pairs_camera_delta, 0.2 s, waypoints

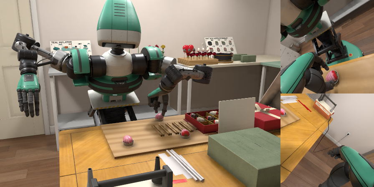R -406 58 978, 1 97 26, 34 24 -91, 96, tips 15 -12 123, 21 106 124, 4 106 125, -13 107 122, -28 104 102. L 91 86 1179, 1 97 25, 59 20 -78, 19, tips 15 -23 125, 15 -70 126, 7 -43 74, -10 -40 66, -21 -39 60. Base. Camera 435, -1 -97 -25

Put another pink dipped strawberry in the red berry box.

R: position x=+0 y=+0 z=+0 | L: position x=-1 y=+10 z=+3 rotation rx=+0.0 ry=+0.5 rz=+0.1 grip=-1 thumb thumb_x=+0 thumb_y=+0 thumb_z=+0 index index_x=+0 index_y=+1 index_z=+0 middle middle_x=+0 middle_y=+0 middle_z=-1 ring ring_x=+0 ring_y=+0 ring_z=+0 little little_x=+0 little_y=+0 little_z=-1 | base forward=+0 left=+0 turn_left=+0.0
